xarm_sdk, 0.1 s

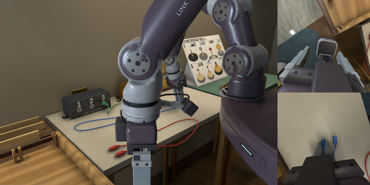R 206 -536 30, -27 -14 -95, -47 89 0, 12. L 394 121 138, 0 0 -100, 0 -100 0, 94. Base. Camera 395 482 434, 1 -94 -34, -100 -1 -1
right.set_servo_cartesian([205.6, -535.7, 29.8, -179.9, -17.7, -152.3])
right.set_gripper_position(113)
left.set_servo_cartesian([394.0, 121.1, 137.7, -179.9, 0.1, 0.0])
left.set_gripper_position(850)
base.move(0.0, 0.0, 0.0)

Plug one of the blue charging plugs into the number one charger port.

right.set_servo_cartesian([224.0, -526.0, 69.0, -181.2, -16.4, -146.4])
right.set_gripper_position(4)
left.set_servo_cartesian([393.8, 121.5, 137.7, -180.0, 0.1, 0.0])
base.move(0.1, 0.0, 0.0)
